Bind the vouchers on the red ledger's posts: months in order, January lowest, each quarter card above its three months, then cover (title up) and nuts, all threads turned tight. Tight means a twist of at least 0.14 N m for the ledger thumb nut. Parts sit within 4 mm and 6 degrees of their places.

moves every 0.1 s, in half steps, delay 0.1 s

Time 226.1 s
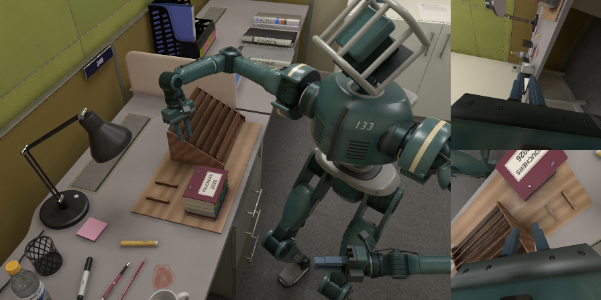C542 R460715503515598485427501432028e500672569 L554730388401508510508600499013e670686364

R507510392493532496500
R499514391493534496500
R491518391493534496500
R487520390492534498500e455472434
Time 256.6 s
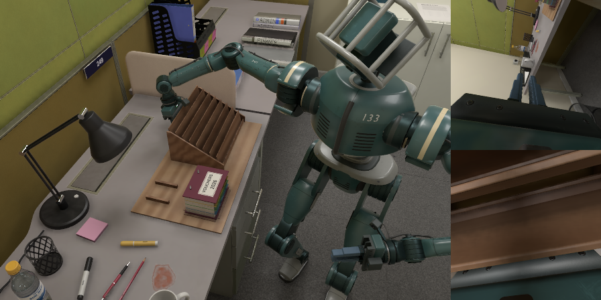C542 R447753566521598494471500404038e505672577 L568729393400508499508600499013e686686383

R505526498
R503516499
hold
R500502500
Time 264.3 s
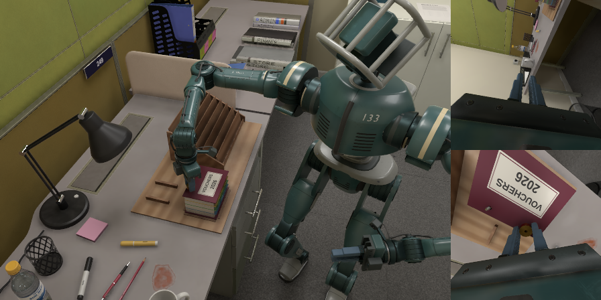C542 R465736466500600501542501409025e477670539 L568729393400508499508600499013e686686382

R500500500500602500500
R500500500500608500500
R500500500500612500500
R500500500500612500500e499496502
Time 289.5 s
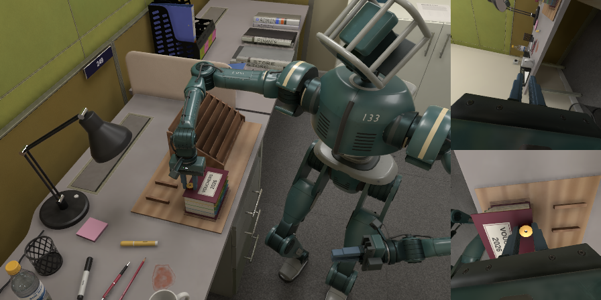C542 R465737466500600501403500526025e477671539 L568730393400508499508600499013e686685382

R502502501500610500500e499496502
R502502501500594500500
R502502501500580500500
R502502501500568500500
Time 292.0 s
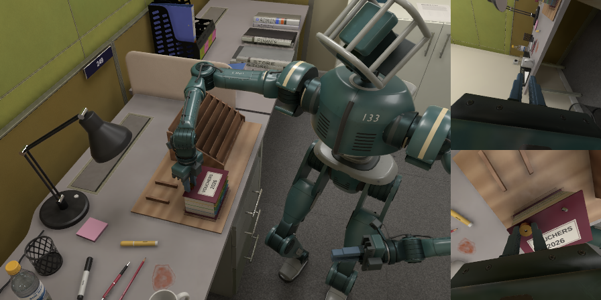C542 R465737466501600501554499584023e477671539 L568730393400508499508600499013e686686382

R500492500500484500500
R500482500500468500500
R500470504500444500500
R498462514500424500500
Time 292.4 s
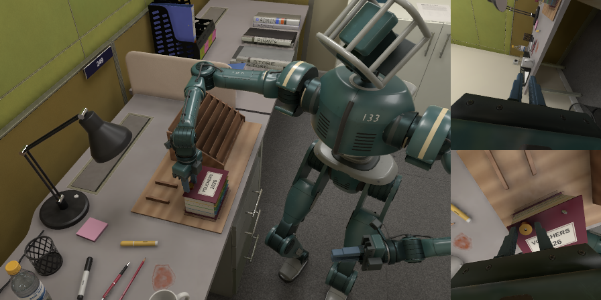C542 R465735466501600501544499590036e477671539 L568730393400508499508600499013e686686382

R497466538499414502500
R499476560501410503500
R497480575501408503500
R494484582499408502500
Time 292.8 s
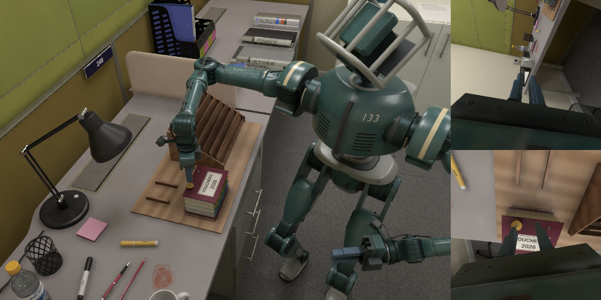C542 R465728473499600500485499599036e480670546 L568730393400508499508600499013e686686382

R490486585499410502500
R488486584499410502500
R485484587497408501500e553500570
R481486587497408501500e554506562 Le502500501
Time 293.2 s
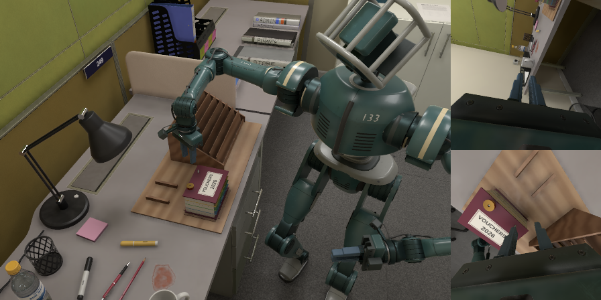C542 R463725491498600498426500568036e490669562 L568730393400508499508600499013e686686382

R478486588497410501500
R473486589497410501500
R470486592497410501500
R467486593497410501500
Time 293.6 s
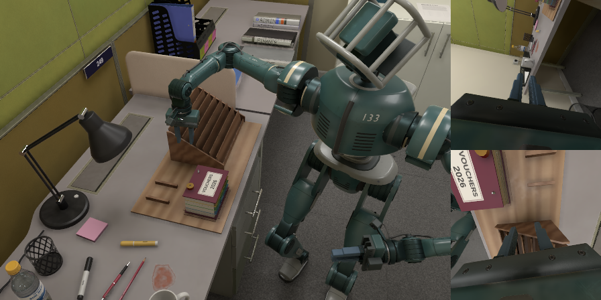C542 R458722510500600495400501508036e501669574 L568730393400508499508600499013e686686382

R463486593497410501500e527508518
R462486595498410499500e515508511
R460486596498412499500e508504506
R460488594498416499500
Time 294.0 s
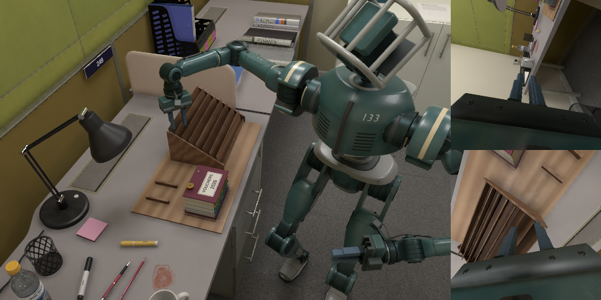C542 R451718530505600493417501444036e507670579 L568730393400508499508600499013e686686382

R462496586499422497500
R467508573498432495500
R479532550496452490500
R492556529494470484500
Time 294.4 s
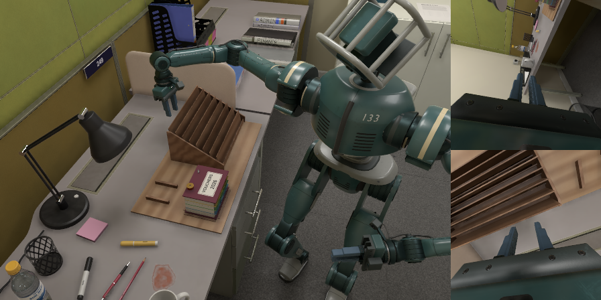C542 R443717549512599495459500409036e506670578 L568729393400508499508600499013e686686382

R502574512493486480500
R506584500494496478500
R509586495494500478500
R510580496494500478500
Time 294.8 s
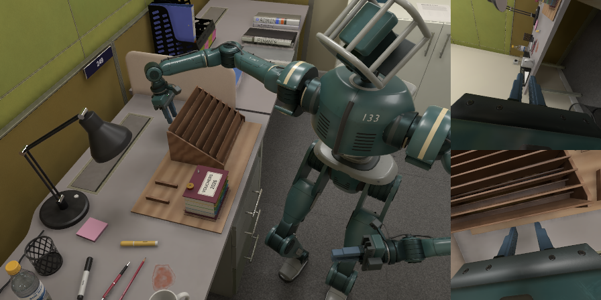C542 R443732552527596492472500404036e500669573 L568729393400508499508600499013e686686382

R507562499494500482500
R503540499496500490500
R502518501
hold
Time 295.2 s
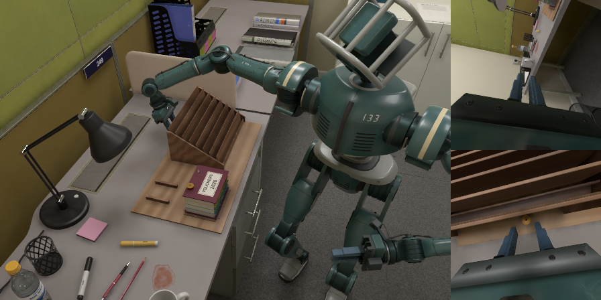C542 R444746552539591488472500404036e493670566 L568730393400508499508600499013e686686382

R500500500
hold
hold
hold
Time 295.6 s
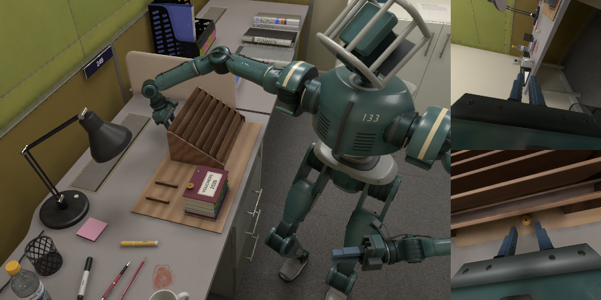C542 R444747552539591488472500404036e493670566 L568730393400508499508600499013e686686382

hold
R501500498
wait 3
R505518498501500498500
R512536497499500497500
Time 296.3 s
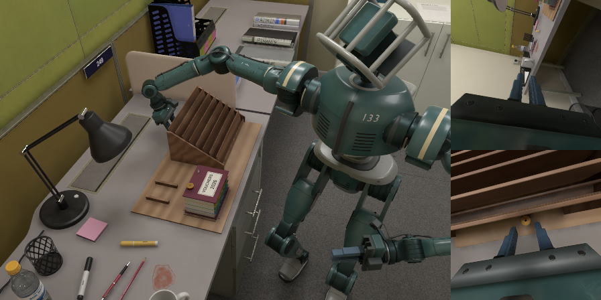C542 R444746552539591488472500404036e493670566 L568730393400508499508600499013e686686383

R519548495499500497500
R522552494499502497500
R517542496
R510526498
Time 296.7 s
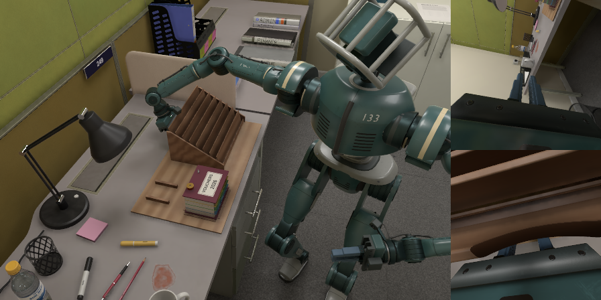C542 R448756551541590487471500404036e491671564 L568729393400508499508600499013e686686383

R505510498
hold
hold
R500500500501500498464
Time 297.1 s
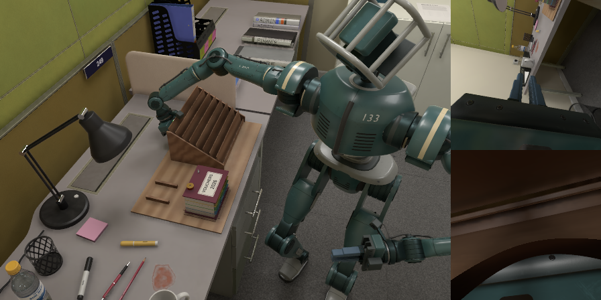C542 R450759550541590487471500404036e491671564 L568730393400508499508600499013e686686383

hold
hold
hold
hold
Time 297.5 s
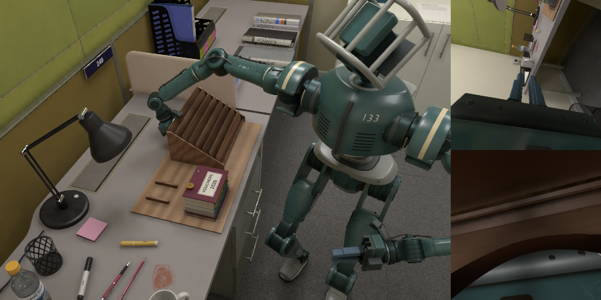C542 R450759550542590488471500404025e491671563 L568730393400508499508600499013e686686383

hold
R495492502
R490478502
R483456504501500503500
R478436506502500505500
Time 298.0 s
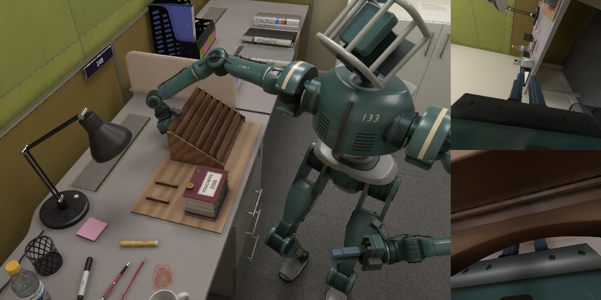C542 R448756551542590488471500404025e491671563 L568730393400508499508600499013e686686383

R477422508502500510500
R478410506504500517500e537498535
R482402506506500522500e543504542
R488400503507500525500
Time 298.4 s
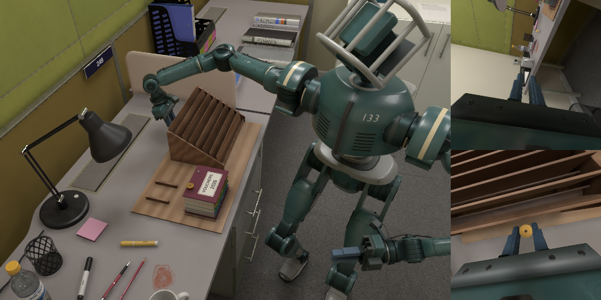C542 R443738552532594490471500404025e496670569 L568730393400508499508600499013e686686382

R491402501508500523500
R493408495509500521500
R501432477506500516500
R514458456
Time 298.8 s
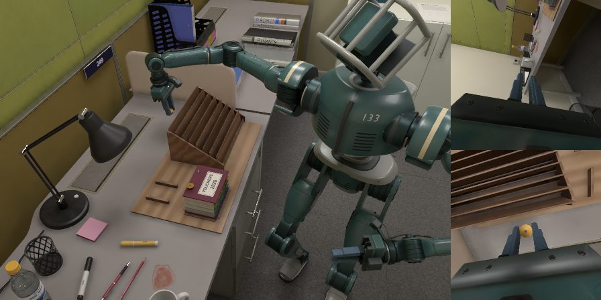C542 R441718551516599496471501404025e503670576 L568730393400508499508600499013e686686382

R527486431499498497500
R536508415497498492500
R541520407497500488500
R545522404495500487500
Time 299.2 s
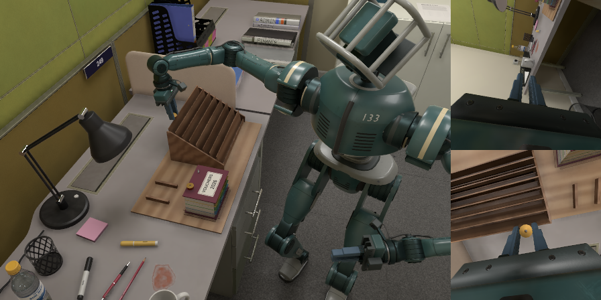C542 R447716536517598496472501404025e503669576 L568730393400508499508600499013e686686382

R544522406495500487500e479504478
R544522406495500487500e476506475
R543522408495500487500
R543520409495500487500
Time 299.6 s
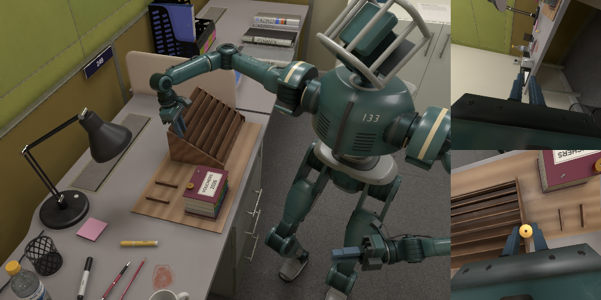C542 R457721516527596493472501404025e498670571 L568729393400508499508600499013e686686383

R543522409495500487500
R543520409495500487500
R541520413497500488500
R536518420497500488500
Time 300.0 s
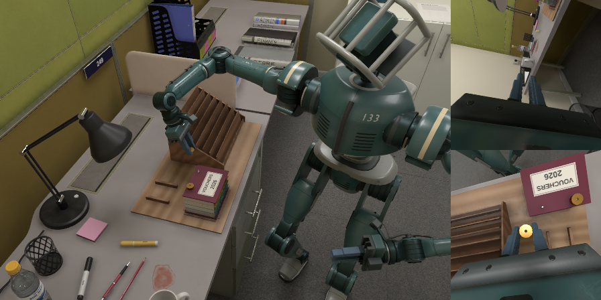C542 R466726497536593490472501404025e491669564 L568730393400508499508600499013e686686382

R526514437497500492500
R517508459498502495500
R510504481
hold
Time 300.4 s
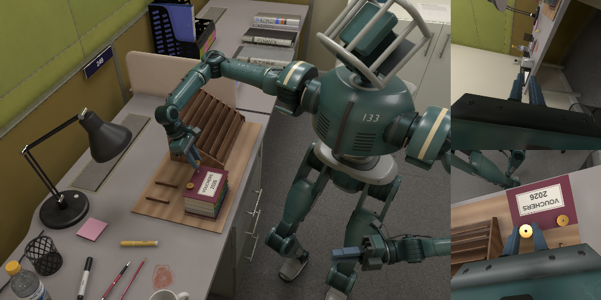C542 R471728485541590488471501404025e486669556 L568730393400508499508600499013e686686382

hold
hold
hold
R499510502
R499520502
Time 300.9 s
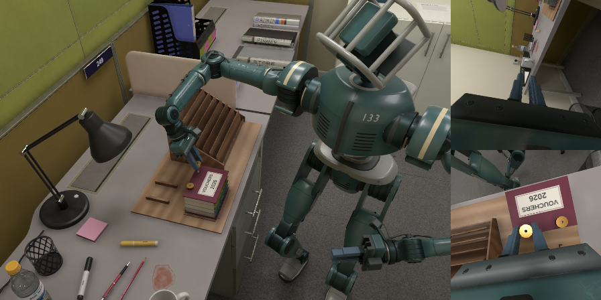C542 R472729484541590488471501404025e485669556 L568730393400508499508600499013e686686382

R500522500
R500516500
R500508500
hold
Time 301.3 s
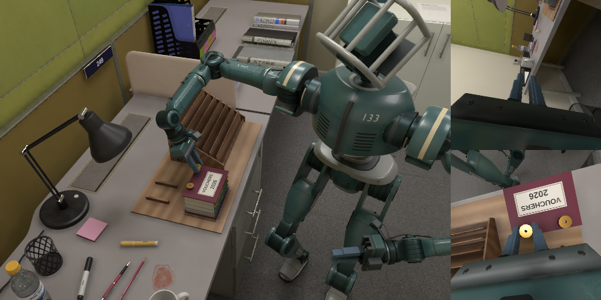C542 R472733485541590488471501404025e485670556 L568730393400508499508600499013e686686382

hold
R500502500
R500504500
R500508500
R500510500
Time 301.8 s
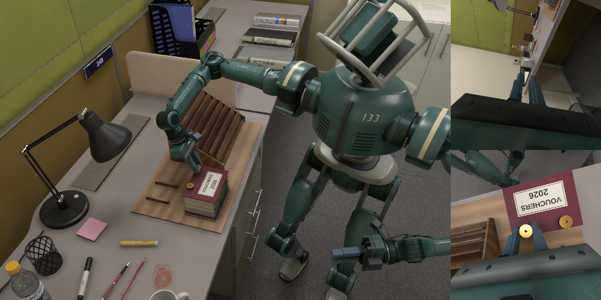C542 R472734485541590488471501404025e485670556 L568730393400508499508600499013e686686382

R497512501
R497510501
R497508501
hold
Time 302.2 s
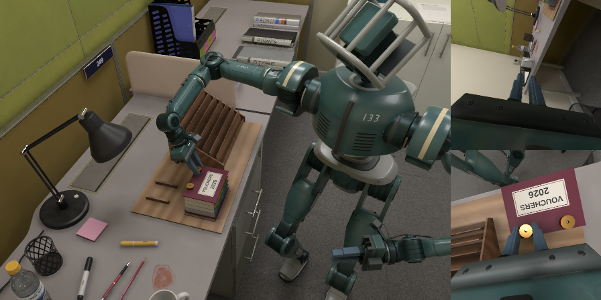C542 R472736485541590488471501404025e485670555 L568730393400508499508600499013e686686382

R498504499
hold
R500500500500500500500
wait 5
R498500499500500500510
hold
R500500500
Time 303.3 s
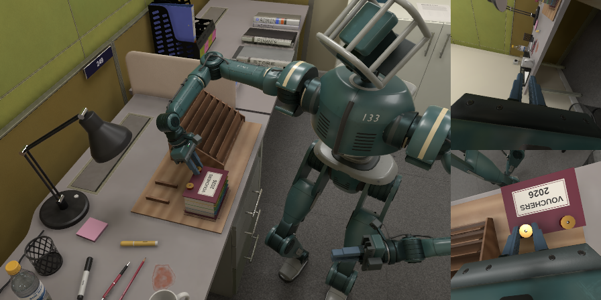C542 R472736485541590488471501404028e485670555 L568729393400508499508600499013e686686382

hold
R500500500497492503500
R499502502486460513500
R499502502474424526500
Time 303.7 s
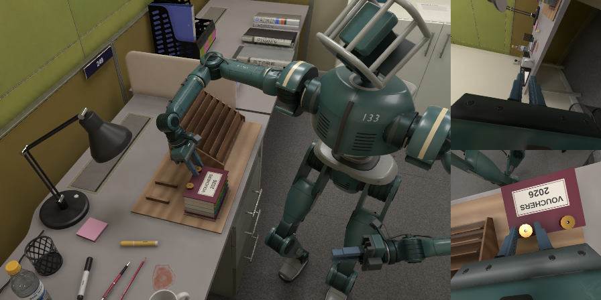C542 R472736485541590488473500404035e485670555 L568729393400508499508600499013e686686382

R499502502474404537500
R497502501480400542500
R497500501487398540500
R497500501493396538500
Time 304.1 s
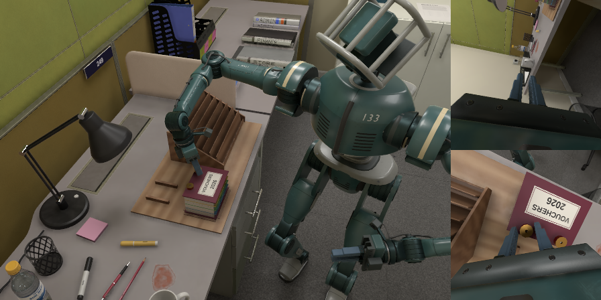C542 R471736485524597493538484409035e486670557 L568730393400508499508600499013e686686382

R497500501498396532500
R497502501501402524465
R498502499501438513500
R500500500500476504500
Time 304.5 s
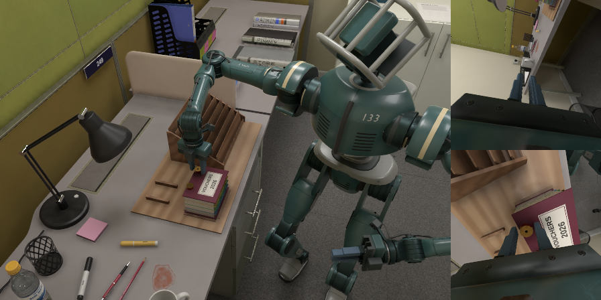C542 R471736485503600500592497462035e486670557 L568730393400508499508600499013e686686382

hold
hold
hold
hold
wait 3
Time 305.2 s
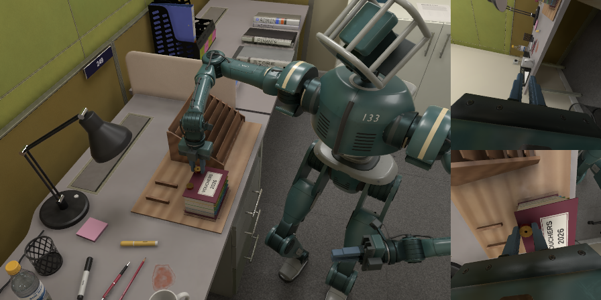C542 R471736485501600500596499472025e486670557 L568730393400508499508600499013e686686382

R499498502500524500500
R499498502500550500500
R499498502500578500500
R499500502500600500500
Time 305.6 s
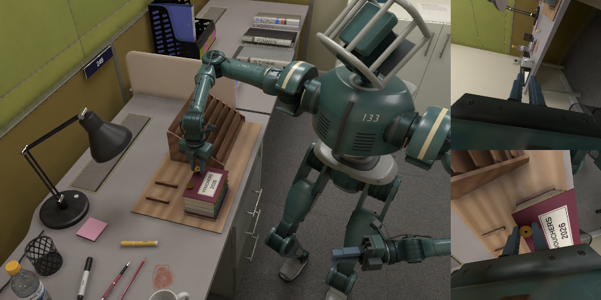C542 R471736485501600500586499450025e486670557 L568730393400508499508600499013e686686382

R499500502500610500500
R499500502500614500500
R499500502500614500500
R498500504501614498500
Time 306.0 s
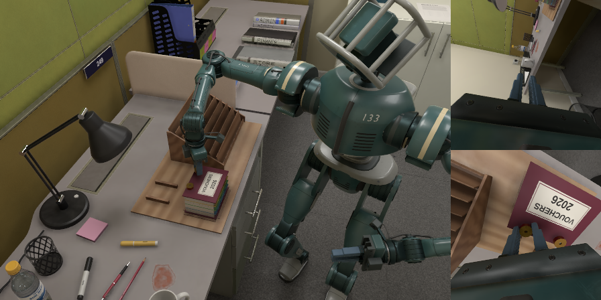C542 R471736485501600500524500403025e486670558 L568730393400508499508600499013e686686382

R498500504501614498500
R498500504502614501500
R498500504502614501500
R498500504503614499500
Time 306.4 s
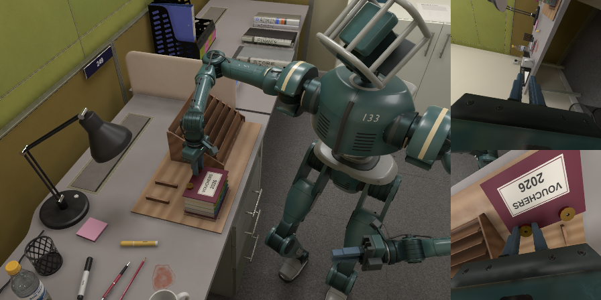C542 R471736485500600500445500417025e486670557 L568730393400508499508600499013e686686382

R498500504503614499500
R498500504503614499500
R498500504500614500500
R498500504500614500500
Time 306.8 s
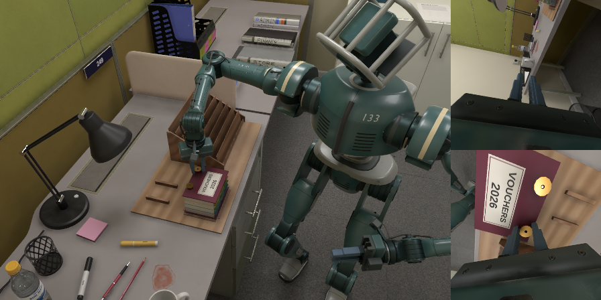C542 R471736485501600500401501485025e486670557 L568730393400508499508600499013e686686382

R498500504503614499500
R498500504503614499500
R498500504501614498500
R500500504500614500500
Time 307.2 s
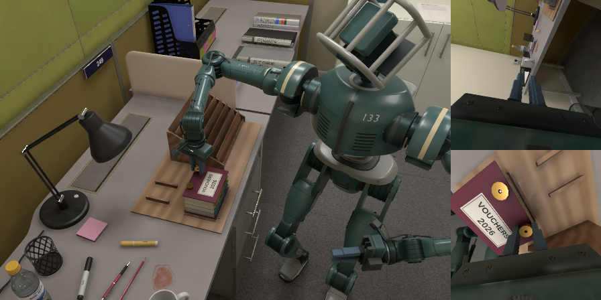C542 R471736485500600500422500563025e486670557 L568730393400508499508600499013e686686382

R500500504501614498500
R500500504501614498500
R501500503501614498500
R499500502502614501500
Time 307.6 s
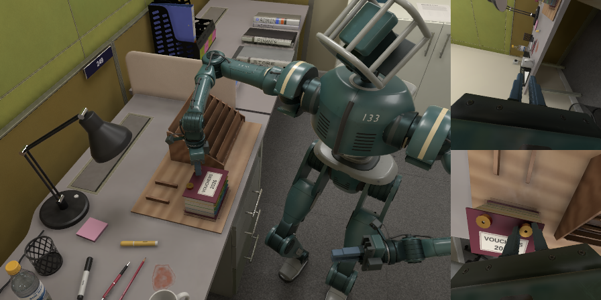C542 R471737485501600500494500600025e486670557 L568730393400508499508600499013e686686382

R499500502502612501500
R499500502500614500500
R499500502501614498500
R499500502501610498500
